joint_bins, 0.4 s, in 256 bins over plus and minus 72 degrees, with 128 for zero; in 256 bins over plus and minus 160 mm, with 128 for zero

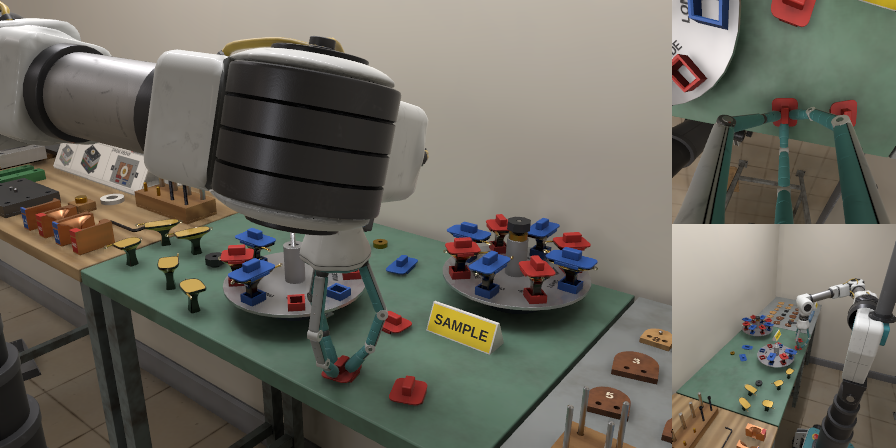R joints 91 84 -105 122 -99 76 -39, 351 -341 20, -1 0 -100, -20 -98 0, 13, tips 0 -12 200, 13 8 200, -9 6 200. Torso joints 328. Base. Camera -133 -880 496, 63 69 -36, 73 -68 -3

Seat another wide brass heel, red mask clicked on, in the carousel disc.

131 129 131 130 131 133 128 0 128 135 126 120 124 125 134 125 125 128 128 128 128
